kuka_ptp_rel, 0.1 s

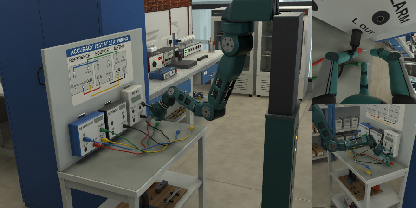R joints 26 16 87 29 -70 55, 596 -224 854, 62 -49 -61, -31 -87 38, 38, tips 0 -26 152, 23 14 152, -24 14 152. Torso joints 676. Base. Camera -275 1485 1535, 42 -86 -30, -90 -43 -5

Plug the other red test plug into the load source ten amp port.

PTP_REL {A1 -0.18, A2 1.09, A3 -2.51, A4 0.21, A5 1.36, A6 -0.59}
GRIP(41.1)
